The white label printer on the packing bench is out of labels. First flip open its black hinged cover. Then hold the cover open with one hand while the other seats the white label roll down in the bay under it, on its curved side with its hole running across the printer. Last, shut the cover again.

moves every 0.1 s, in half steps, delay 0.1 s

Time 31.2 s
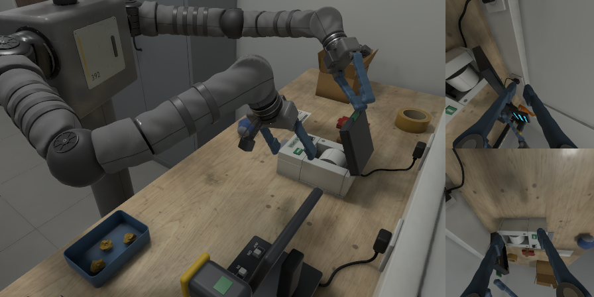C535 R542613407546585527422524558080e438578357 L586592422523560423517420443017e508564524

L445560538
L428562552
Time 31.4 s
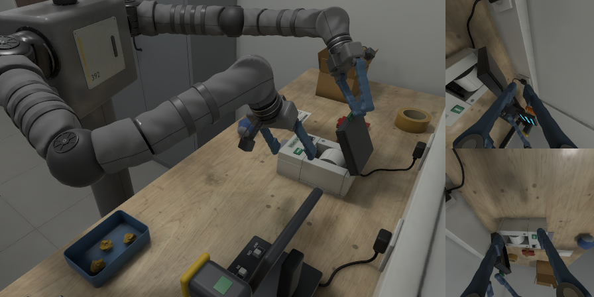C535 R542613407546585527422524558080e438578357 L584597423521567428518426436017e508563526

L418568559
L419580557
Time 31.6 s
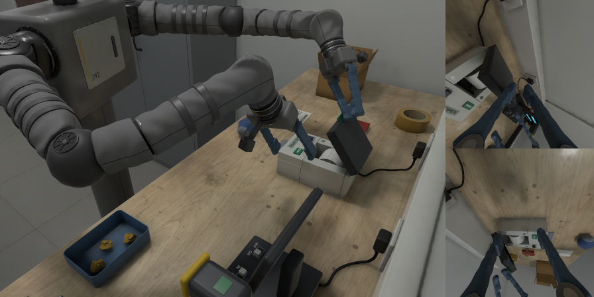C535 R542613407546585527422524558080e438578357 L579601427520569430519427434017e509566536

L428588550
L441588540
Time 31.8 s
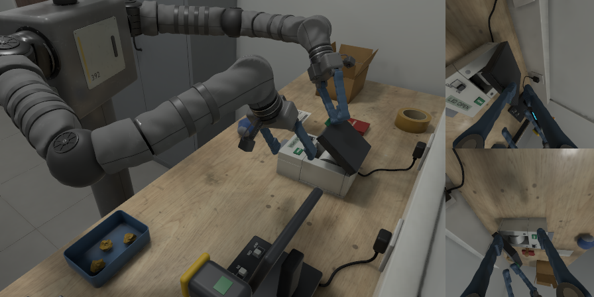C535 R542613407546585527422524558080e438578357 L572607431521569430519427434017e508570545

L457582528
L473570519
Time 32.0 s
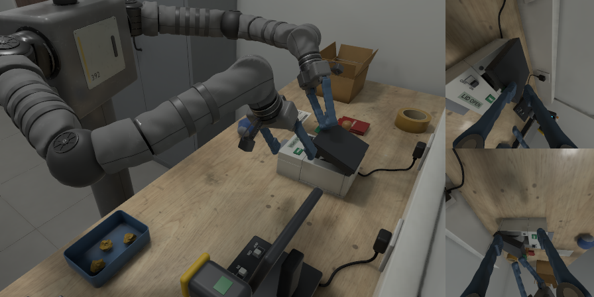C535 R542613407546585527422524558080e438578357 L568614434520569430519427434017e507574550

L483560512
L492546507
